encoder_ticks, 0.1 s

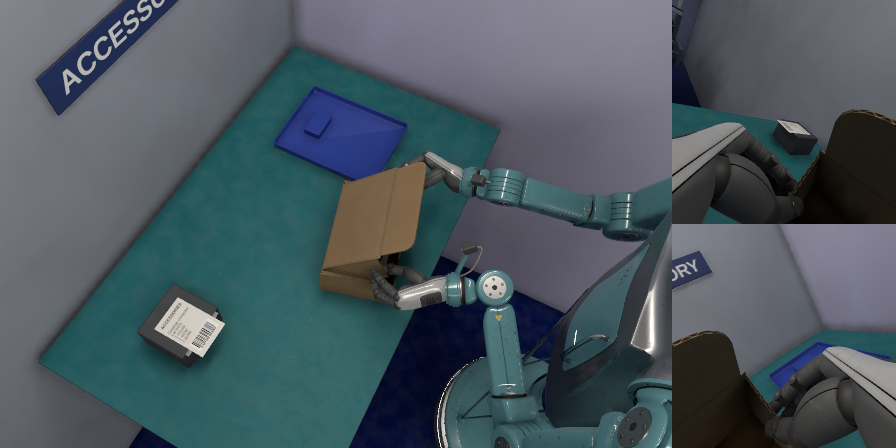R joints 14 14 -22 105 -10 -36 103, 575 -116 930, 61 70 -36, 76 -65 0, 1, tips 14 38 124, 22 55 126, 5 54 125. L joints 17 5 -50 105 -59 -85 147, 507 93 931, 91 -20 -36, -22 -98 -1, 2, tips 15 -36 124, 19 -54 126, 5 -53 125. Torso joints 326. Base. Camera 375 528 1902, 23 -43 -87, -85 -53 3
2203,2206,1793,3243,1935,1637,3219,1,14,38,124,22,55,126,5,54,125,2240,2109,1477,3240,1376,1077,3720,2,15,-36,124,19,-54,126,5,-53,125,326,0,0,2048

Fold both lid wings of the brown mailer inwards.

2190,2204,1792,3214,1928,1690,3230,0,17,54,119,21,43,122,5,51,124,2229,2118,1469,3216,1371,1107,3764,1,17,-52,118,19,-39,120,5,-49,123,326,0,0,2048
